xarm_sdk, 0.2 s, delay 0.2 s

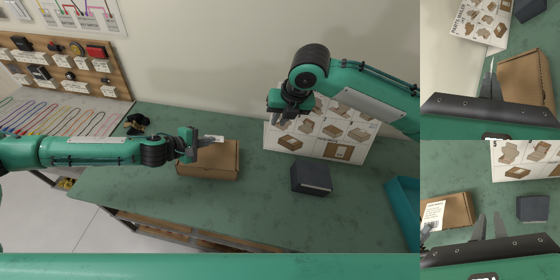R 537 -216 274, 22 -3 -97, -11 -99 0, 16. L 532 -4 186, 51 -77 -38, -53 6 -84, 0. Base. Head 0 50. Camera 130 -2 670, 64 0 -77, 0 -100 0
right.set_servo_cartesian([536.5, -216.2, 274.5, 179.8, -13.0, -6.5])
right.set_gripper_position(125)
left.set_servo_cartesian([532.3, -4.1, 185.6, -114.2, -22.4, -136.8])
left.set_gripper_position(2)
base.move(0.0, 0.0, 0.0)
head.move(0.1, 50.0)

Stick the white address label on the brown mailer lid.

right.set_servo_cartesian([573.4, -151.1, 198.6, 179.9, -4.3, -6.6])
left.set_servo_cartesian([528.1, -2.1, 142.6, -114.1, -22.5, -136.8])
left.set_gripper_position(0)
base.move(-0.1, -0.2, 0.0)
